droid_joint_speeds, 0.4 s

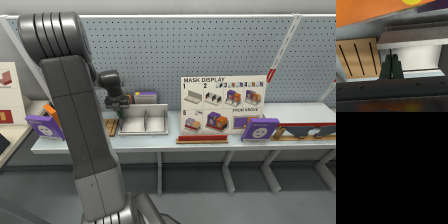R joints 16 41 84 0 55 18, 532 -206 70, 0 0 -100, -57 -82 0, 2. Torso joints 385. Base. Head -36 42. Camera -101 -50 653, 60 -43 -67, -59 -81 0

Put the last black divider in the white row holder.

[0.00, 0.00, 0.00, 0.00, 0.00, 0.00, 0.66, 0.000, 0.000, 0.000, 0.000, 0.00, 0.00]
